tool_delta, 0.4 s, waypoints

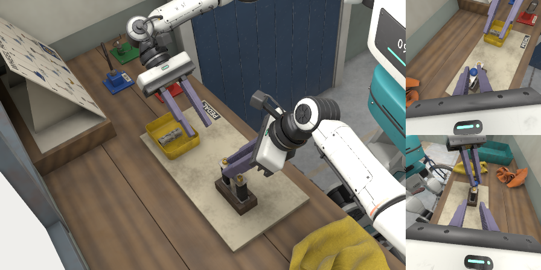R -111 722 689, 45 62 -65, -82 0 -57, 36. L -41 747 585, -62 75 22, 33 0 94, 22. Camera 876, -10 73 67, 99 14 0

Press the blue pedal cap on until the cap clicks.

R500500501500500500500 L504500497500501500479
